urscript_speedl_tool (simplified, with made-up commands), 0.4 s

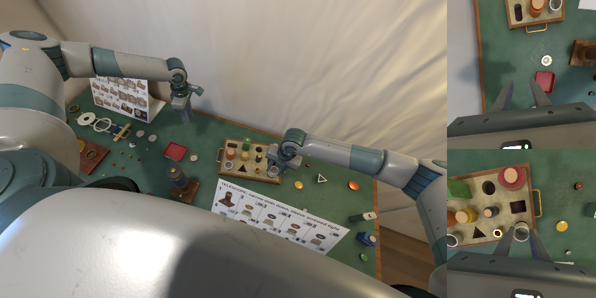R 237 738 300, 0 100 -1, 88 0 -47, 41. L -169 635 526, 0 100 0, -17 0 -99, 45. Base. Camera 813, 0 87 49, 100 0 0

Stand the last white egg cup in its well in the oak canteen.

right: speedl(in_tool([0.001, -0.001, 0.024, 0.00, 0.00, 0.00]), a=5)
right: rq_move(193)
left: speedl(in_tool([0.000, 0.000, 0.000, 0.00, 0.00, 0.00]), a=5)
left: rq_move(165)
set_base([0.000, 0.000, 0.000])
